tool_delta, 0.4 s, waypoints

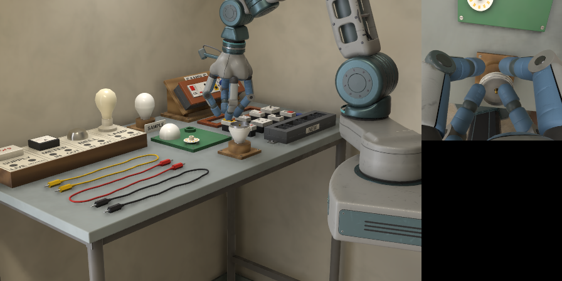R 39 404 1593, -10 99 7, 98 9 16, 31, tips 0 -24 157, 25 0 158, 0 25 158, -25 0 158. Camera 1368, 0 29 96, 100 1 0

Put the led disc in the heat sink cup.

R532448525521519494469t500520490i470500483m500470483r530500483
